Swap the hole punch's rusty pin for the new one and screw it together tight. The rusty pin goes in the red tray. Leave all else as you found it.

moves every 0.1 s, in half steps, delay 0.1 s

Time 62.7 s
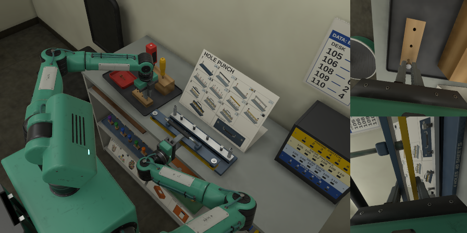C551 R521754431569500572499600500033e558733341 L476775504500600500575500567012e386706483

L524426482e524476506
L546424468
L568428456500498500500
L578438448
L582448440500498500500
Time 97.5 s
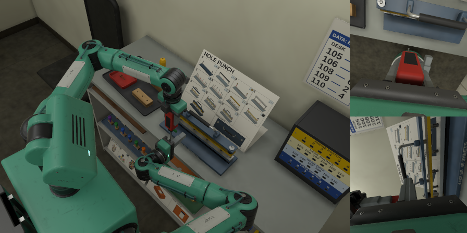C551 R519748428569500572500600500000e559732341 L506737436500600500571500430042e427695483

hold
L500496496
hold
L502498496
hold
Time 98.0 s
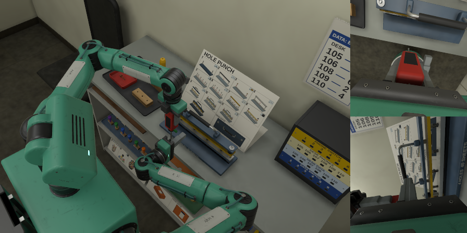C551 R519748428569500572500600500000e559732341 L506737436500600500571500430042e427695483

hold
hold
L504494490
L510490484
L514490480500502500500
L516490480
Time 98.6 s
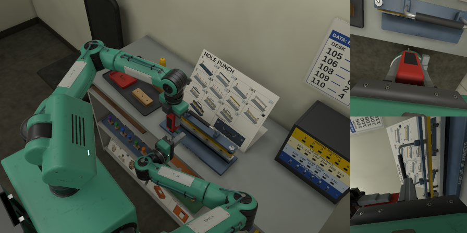C551 R519748428569500572500600500000e559732341 L508736434500600500571500430042e430695482

L514492482
L512492482
hold
L502494492
hold
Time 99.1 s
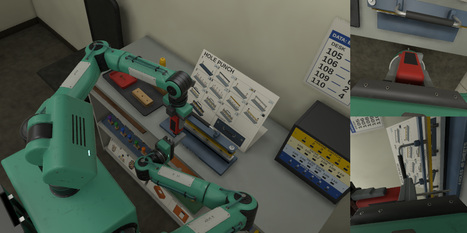C551 R519748428569500572500600500000e559732341 L511735431500600500571500429042e434694481

hold
L488496510
L476494524500498500500
L472480544500490500500e456490512
L476466556500480500500e454484512
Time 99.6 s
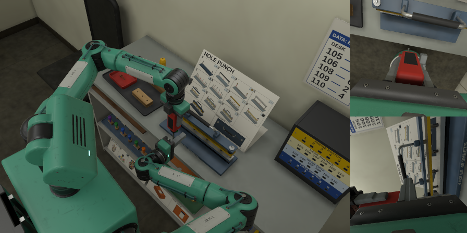C551 R519748428569500572500600500000e559732341 L507734436500600500573500432042e427694483

L484454564500470500500e460476508
L490450564502466500500
L494446566502464500500
L498444566500466500500
L502452570500464500500
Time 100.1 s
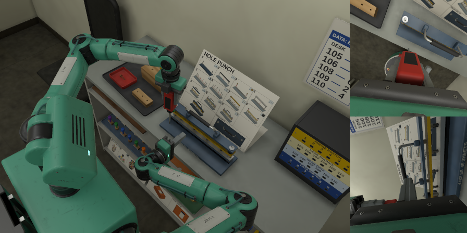C551 R519748428569500572500600500000e559732341 L504722455500600500590500457042e418688484

L508458568502464500500e494468498
L518466572502464500500e500462496
L526474572500466500500e508474496
L528486562500468500500e518490496
L524498550502470500500e520496496
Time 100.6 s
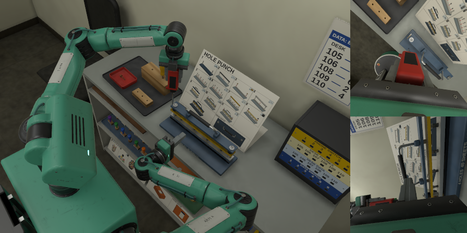C551 R519748428569500572500600500000e559731341 L509715475500600499599500488042e418681484

L514510528502478498500
L504516508502486498500
L500510498502492500500
hold
L500496496500500500500
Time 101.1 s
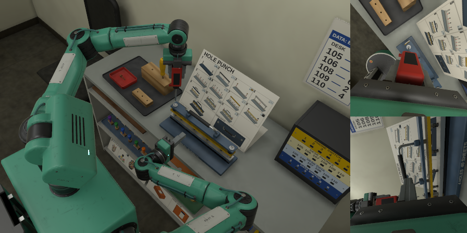C551 R519748428569500572500600500000e559732341 L511718479500600501600500500042e419682484

L500496496
L500498496
L500508496
L500516494
L500516496
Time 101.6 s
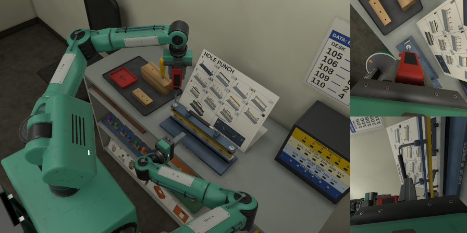C551 R519748428569500572500600500000e559732341 L511720479500600500600500500042e419683484

L500508496
L500506496
L500506496
L500506496
L500506496
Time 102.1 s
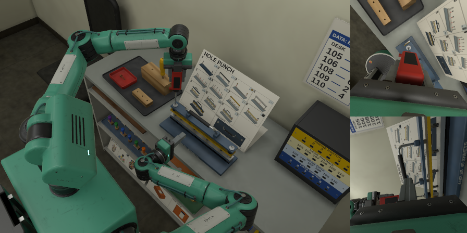C551 R519748428569500572500600500000e559732341 L511723479500600501600500500042e419684484

L500508496
L500508498498500500500
hold
hold
hold
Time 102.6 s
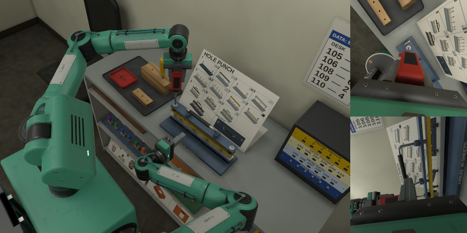C551 R519748428569500572500600500000e559732341 L511723479500600500600500500042e419685484

L500508496
hold
L500510496
hold
L500510496
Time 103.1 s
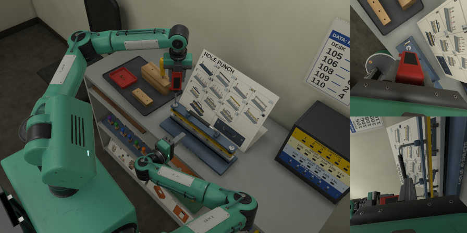C551 R519748428569500572500600500000e559732341 L511723479500600501600500500042e419685484

hold
hold
L500510496
L500512496
hold
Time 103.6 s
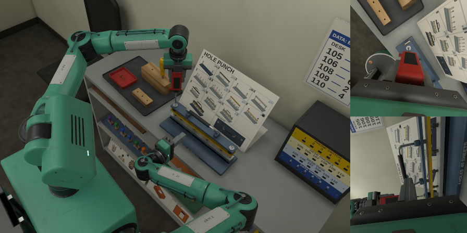C551 R519748428569500572500600500000e559732341 L511723479500600501600500500042e419685484

L500510496
hold
hold
L500510496
hold
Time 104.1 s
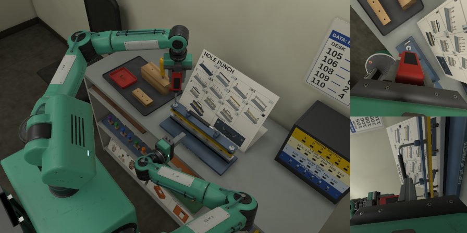C551 R519748428569500572500600500000e559732341 L511723478500600501600500500042e419685484

L500510496
hold
hold
L500510496
L500510496
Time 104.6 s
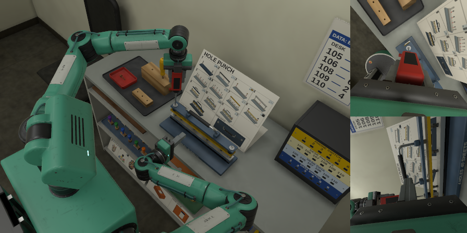C551 R519748428569500572500600500000e559732341 L511724478500600501600500500042e419685484

hold
L500512496
hold
L500510496
hold
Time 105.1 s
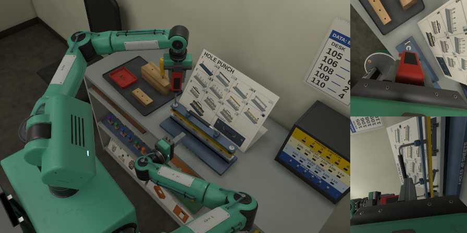C551 R519748428569500572500600500000e559732341 L511724479500600501600500503042e419685484

hold
L500512496
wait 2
L500508496498498500500
L500502496498494500500
L500490496498494500500
L504474496498494498500
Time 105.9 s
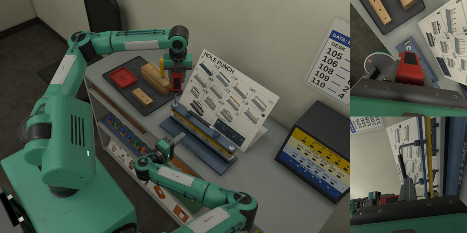C551 R519748428569500572500600500000e559732341 L511724479500600500600500505042e419685484

L518454492500494498500
L538446486502490500500
L570462478500488500500
L592482468500488500500e596480471
L594494450500488500500e594488466
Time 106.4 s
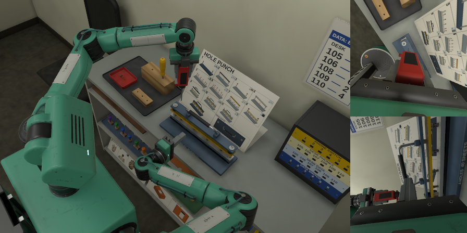C551 R519748428569500572500600500000e559732341 L522715476500600499599500513042e434680480

L586494432502488500500e590490462
L578494422502488500500e588492458
L578494418502488498500e586492454
L578496418500488498500e582496450
L576498418500488500500e586496442
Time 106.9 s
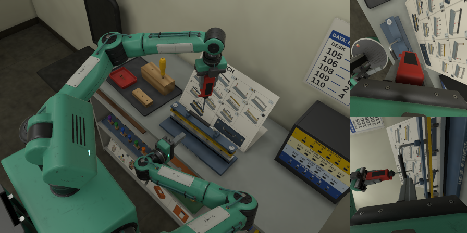C551 R519748428569500572500600500000e559731342 L543714460500600500597500523042e452678472

L576498420500488500500e584494436
L574494418500488498500e582492432
L566494412500488498500e572492432
L554494406500486500500
L536496406500488500500
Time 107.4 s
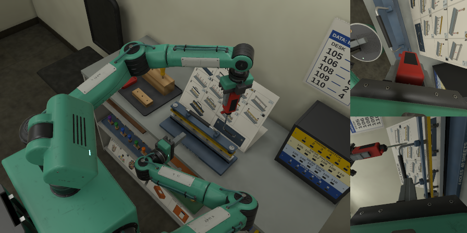C551 R519748428569500572500600500000e559731341 L565714436500600500594500535042e476676452

L518502412502490498500
L506514442500492498500
L500522474500494500500
L496516496
hold
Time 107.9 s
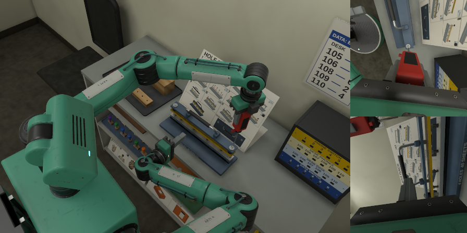C551 R519748428569500572500600500000e559732341 L570717421500600500591500542042e481677447

hold
hold
L498496498
hold
L496502498
L494510498
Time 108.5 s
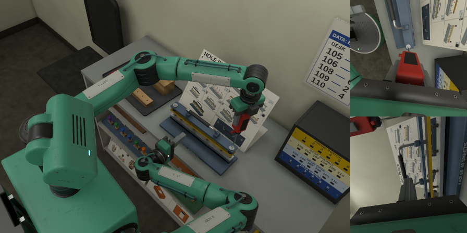C551 R519748428569500572500600500000e559731341 L570719421500600500590500543042e481678447

L494514498
L496512498500498500500
L498508498
L498506498
L498506498
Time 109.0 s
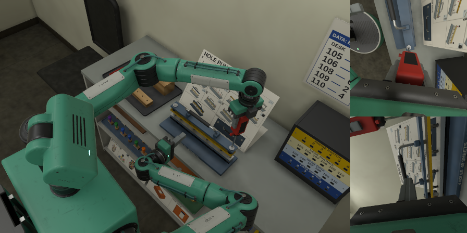C551 R519748428569500572500600500000e559731341 L569722421500600500590500543042e481680448

L498508498
hold
L498510498
hold
hold
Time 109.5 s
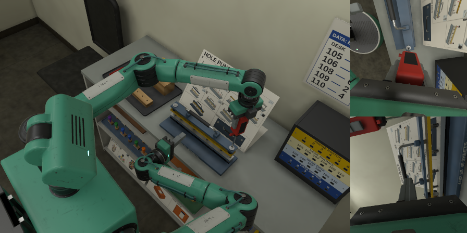C551 R519748428569500572500600500000e559731341 L569723421500600501590500544042e481680448

hold
hold
L498510498
hold
L498512498
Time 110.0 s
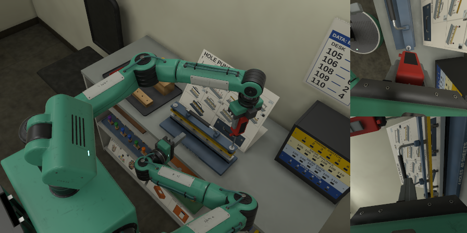C551 R519748428569500572500600500000e559732341 L569723421500600501590500544042e481681448

hold
hold
hold
hold
hold
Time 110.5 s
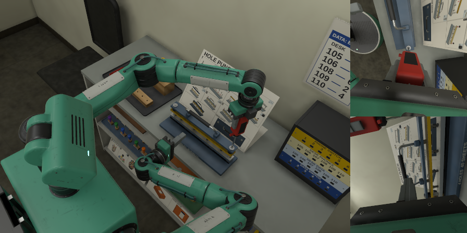C551 R519748428569500572500600500000e559732341 L569723421500600501590500544042e481681448

L498512498
hold
hold
hold
hold
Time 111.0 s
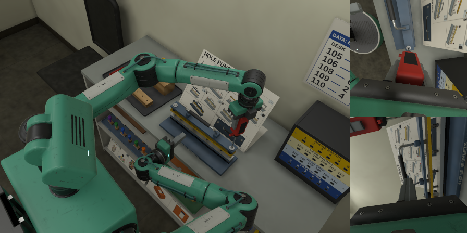C551 R519748428569500572500600500000e559732341 L569723421500600501590500544042e481681448

hold
L498512498
hold
hold
hold
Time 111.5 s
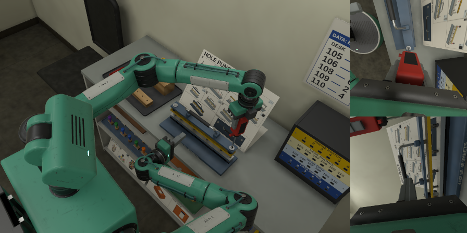C551 R519748428569500572500600500000e559731341 L569723421500600501590500544042e481681448

hold
L498512498
hold
hold
L498512498
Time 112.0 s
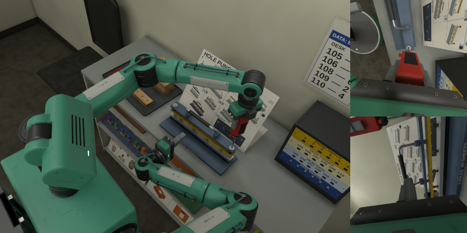C551 R519748428569500572500600500000e559732341 L569724421500600501590500544042e481681448

L498512498498502500500
hold
hold
hold
hold
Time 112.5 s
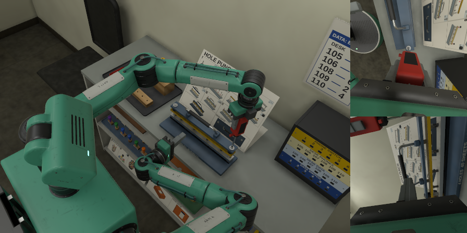C551 R519748428569500572500600500000e559732341 L569724421500600500590500545042e481681448

L498510496
hold
hold
hold
L498512498
hold
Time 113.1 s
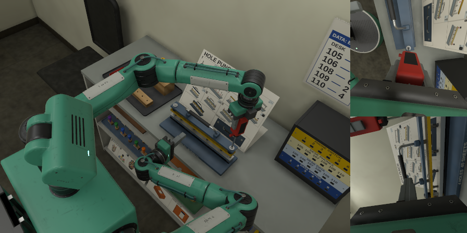C551 R519748428569500572500600500000e559732341 L569724421500600500589500545042e481681448

hold
L498508498498500500500
L498504498498494500500
L498490496500494500500
L494474494500494500500
L476458488500492500500
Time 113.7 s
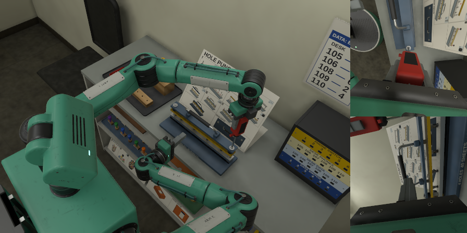C551 R520749428569500572500600500000e559732341 L569722420500600500588500548042e480680448

L452456482500488500500
L424476476500486500500
L404504479500486500500e446506558
L400530503498484500500e436518566
L406540532498484502500e430528566
